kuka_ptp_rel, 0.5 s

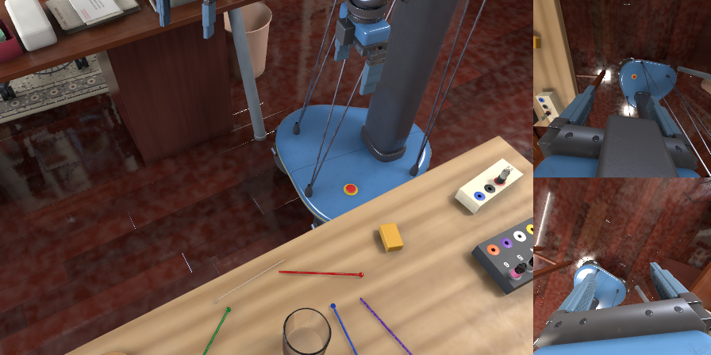R joints -27 19 90 3 -100 162, 522 23 948, 13 12 -98, 71 -70 1, 94. L joints 22 -23 137 0 -114 -22, 262 288 953, 0 0 -100, 0 -100 0, 94. Torso joints 764. Camera 667 866 1532, -22 -56 -80, -93 36 0

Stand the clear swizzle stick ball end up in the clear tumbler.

R: PTP_REL {A1 -0.03, A2 0.14, A3 -0.32, A4 0.00, A5 0.12, A6 -0.01}
L: PTP_REL {A1 3.22, A2 5.18, A3 -3.78, A4 0.67, A5 1.29, A6 -1.96}
L: GRIP(87.0)
